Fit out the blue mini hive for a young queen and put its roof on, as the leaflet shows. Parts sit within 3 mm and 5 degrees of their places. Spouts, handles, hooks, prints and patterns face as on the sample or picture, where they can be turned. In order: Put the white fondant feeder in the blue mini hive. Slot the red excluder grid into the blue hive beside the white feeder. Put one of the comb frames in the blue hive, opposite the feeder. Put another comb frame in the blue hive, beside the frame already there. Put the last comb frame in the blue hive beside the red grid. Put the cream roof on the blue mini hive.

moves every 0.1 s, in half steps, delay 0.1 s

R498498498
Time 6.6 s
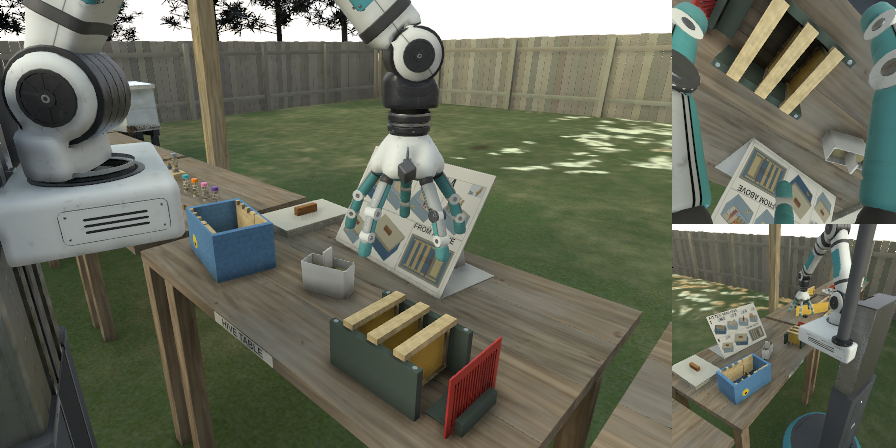C521 R524566407500600500455500589158t500410647i585472647m553573647r447573647l415472647e450433402

B502505500
B507516500
B514531500
B518541501
B519544501
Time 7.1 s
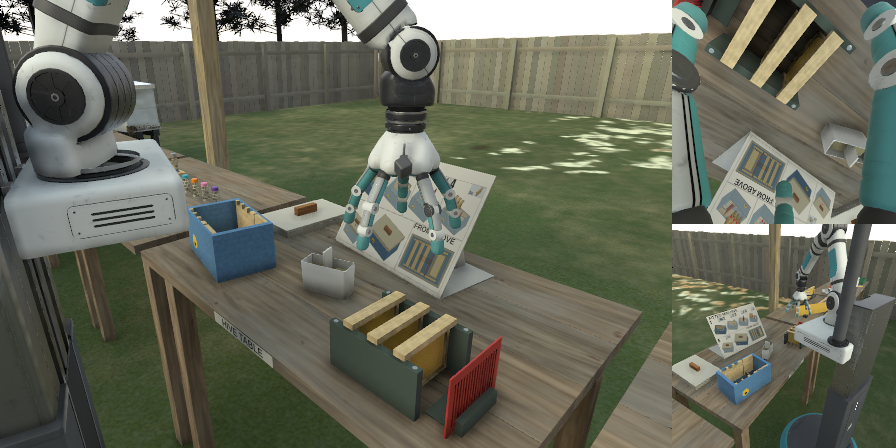C521 R523566419500600500455500589158t500410647i585472647m553573647r447573647l415472647e449433414

B517538501
B511525500
hold
hold
hold
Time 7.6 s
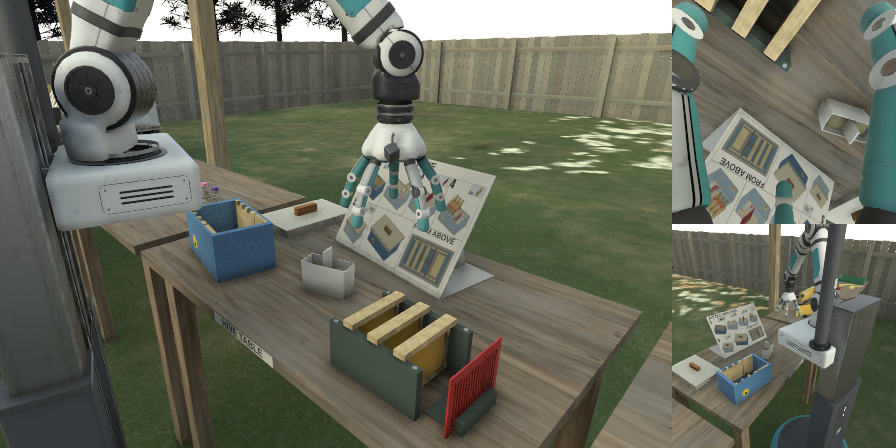C521 R522566432500600500455500589158t500410647i585472647m553573647r447573647l415472647e448433426

hold
hold
hold
hold
hold
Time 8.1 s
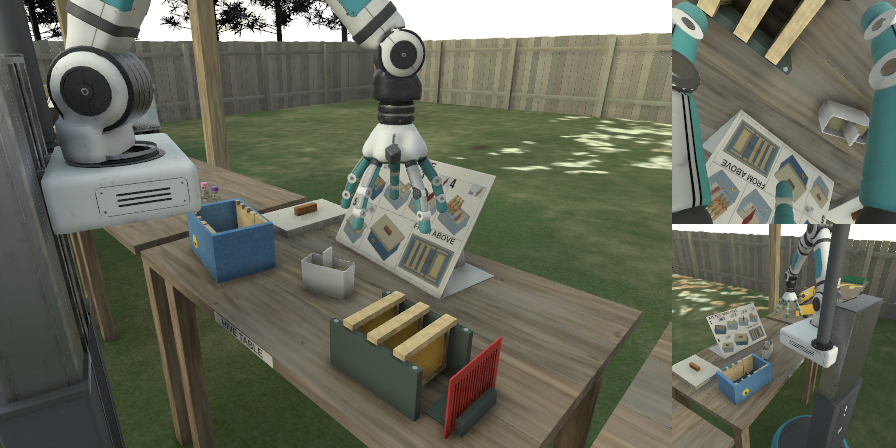C521 R522566432500600500454500589158t500410647i585472647m553573647r447573647l415472647e449433426

hold
R498504498
R498518500e502518500
R498534500e500536500
R498544498e500544500
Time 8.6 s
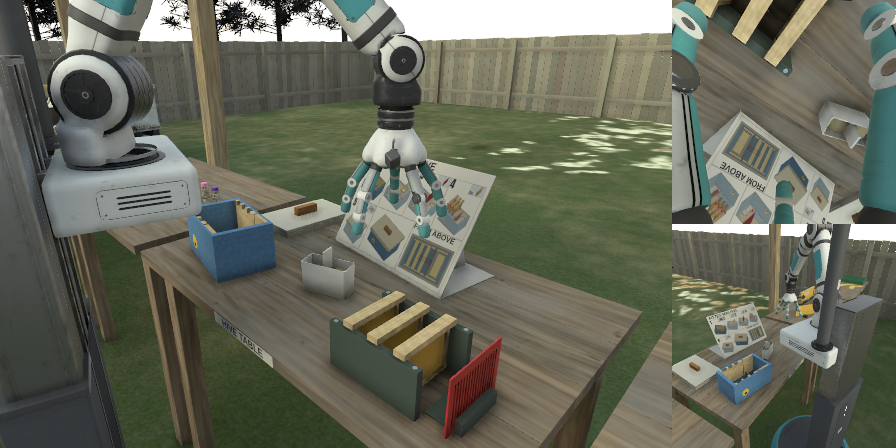C521 R522570432500600500454500589158t500410647i585472647m553573647r447573647l415472647e449437427

R498544498e502544500
R498536498e498540500
R498522498e494530499
hold
hold
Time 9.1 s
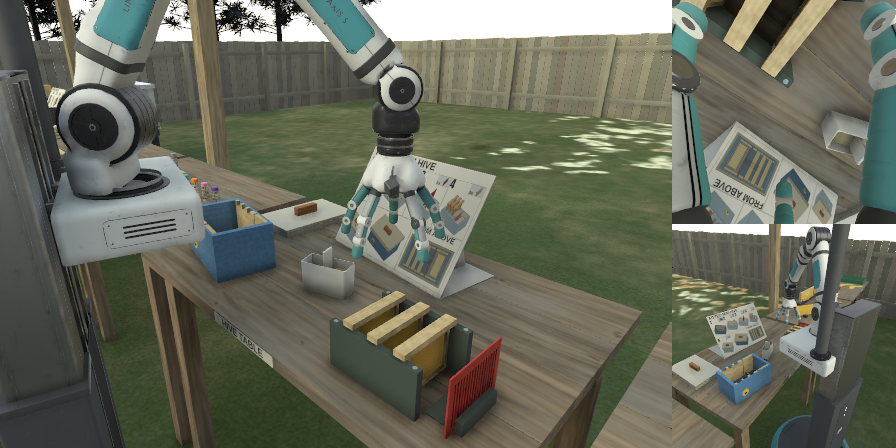C521 R522578432500600500454500589158t500410647i585472647m553573647r447573647l415472647e448446426

hold
hold
hold
R498498500i501500499l499500499
Ri508498496l492498496
Ri516495491l484495491
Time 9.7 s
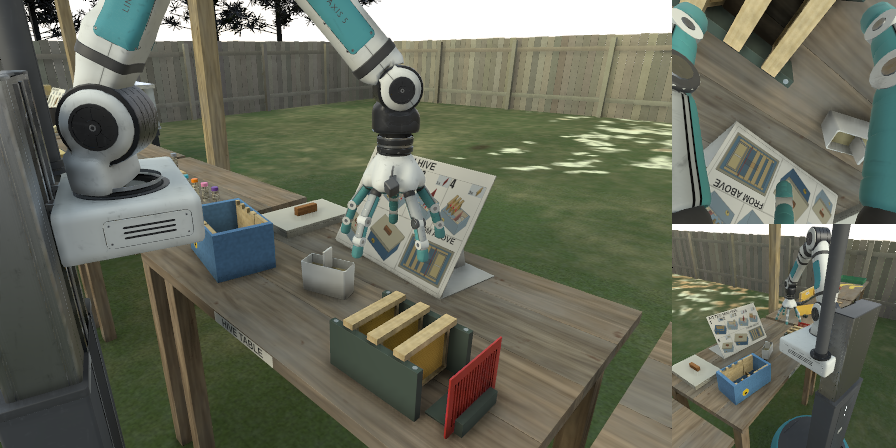C521 R522578432500600500454500589158t500410647i587472646m553573647r447573647l413472646e449445426

Ri520493489l480493489
Ri518494488l482494488
Ri513496490l487496490
Ri505498495l495498495
hold
Ri504499496l496499496
Rt500503500m498498500r502497500
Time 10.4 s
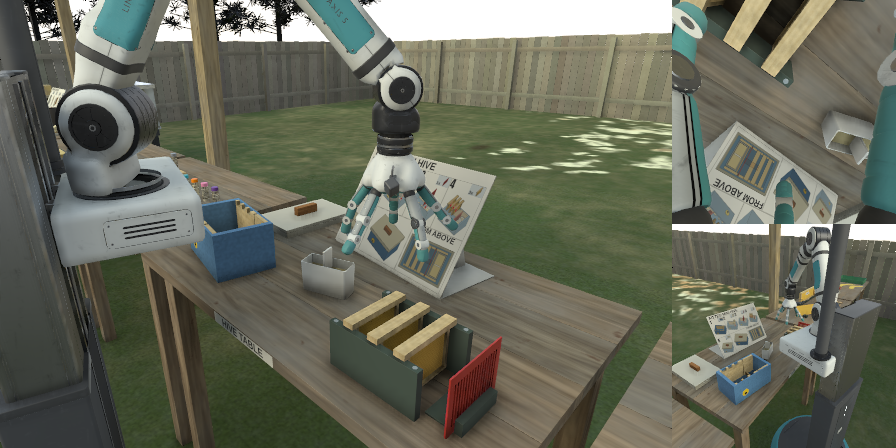C521 R522578432500600500454500589158t500410647i608465633m553573647r447573647l392465633e449445426

R496500502t500507500m496495500r504495500
R493500505t500509500m495492500r505493500
R491500509t500510500m494492500r506492500
R489500511500498500500t500509500m494491500r506491500
R489502515500496500500t500507500m494491500r506491500
R486502519500494500500t500505500m494491500r506491500
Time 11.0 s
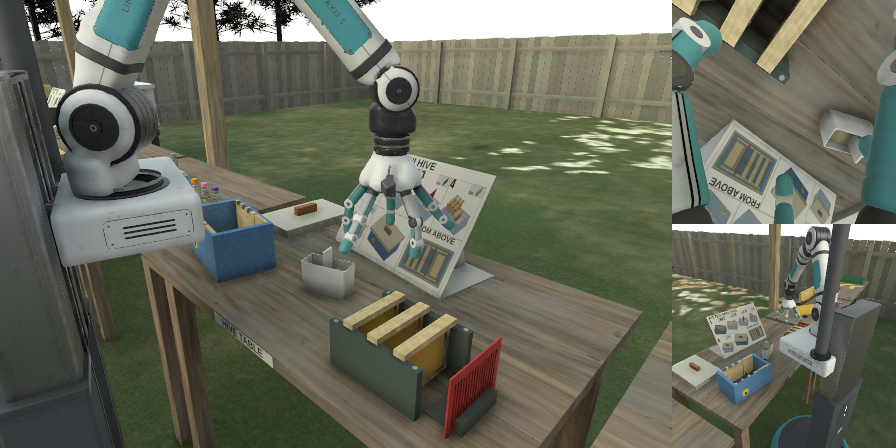C521 R521579434500600500454500589135t500424647i609465633m544561647r456561647l392465633e448445428

R484504521500492500500t500505500m494491500r506491500
R482504522500490500500t500506500m493491500r507491500
R482502526500490500500t500507500m493491500r507491500
R479502528502488500500t500508500m493491500r507491500
R479504528502486500500t500508500m493491500r507491500
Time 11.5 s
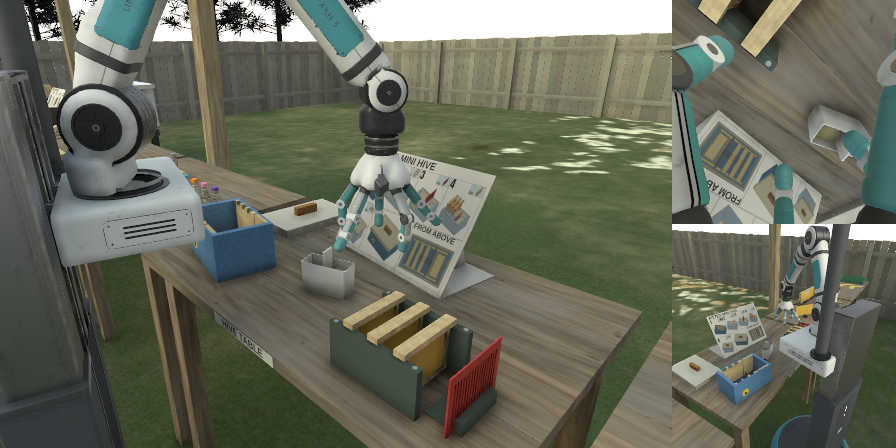C521 R517580441500600499446500584107t500434647i609465633m535547647r465547647l391465633e446444430

R479506528500488500500t500509500m493491500r507491500
R479506528500488500500t500508500m493491500r507491500
R479504528500486500500t500508500m493490500r507490500
R479504528502486500500t500509500m493490500r507490500
R479506528502488500500t500510500m493490500r507490500
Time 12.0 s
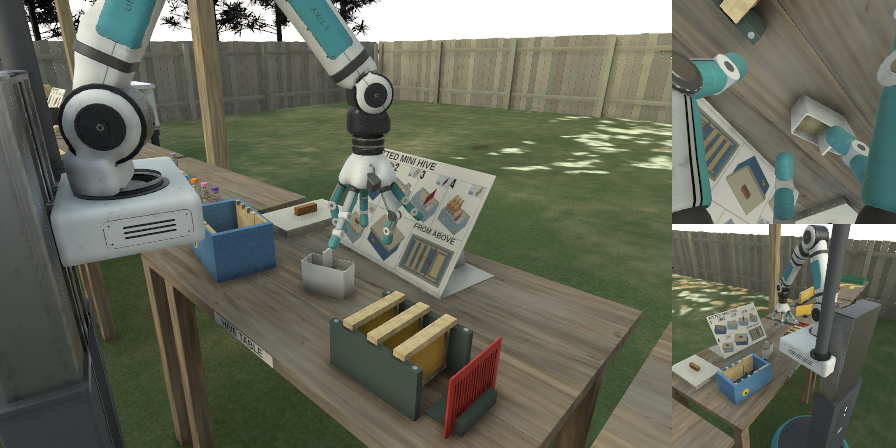C521 R511581449500600499436500577076t500446647i609465633m525534647r475534647l391465633e444444433

R479506528500488500500t500511500m493490500r507490500
R481506528500488500500t500511499m493490499r507490499
R481506528500488500500t500511499m493490499r507490499
R480506526502488500500t500511500m493491500r507491500
R480506526502488500500t500512500m497496500r503496500
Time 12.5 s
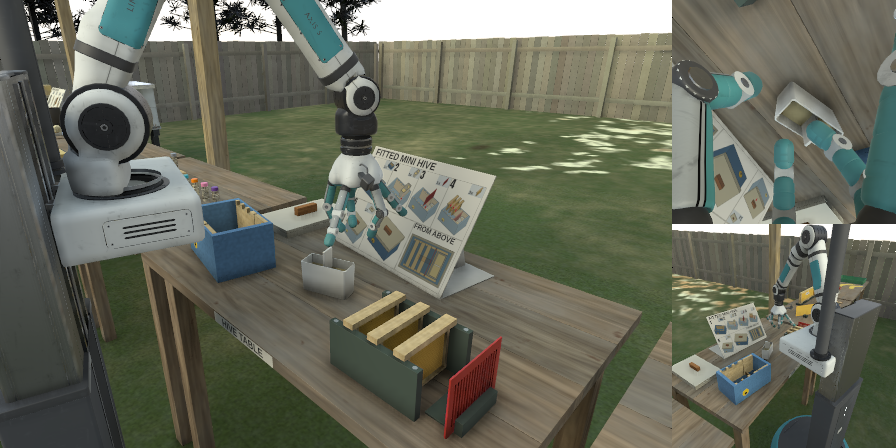C521 R506584458500600499428500569041t500463646i609465633m514520647r486520647l391465633e443444436

R480506526500486500500t500511500m497496500r503496500
R480506526500486500500t500511500
R482506526502488500500t500505499m498498499r502498499
R482508526502488500500t500509495i502499498m494492495r506492495l498499498
R482508526500488500500t500502500i504498496m500499500r500499500l496498496
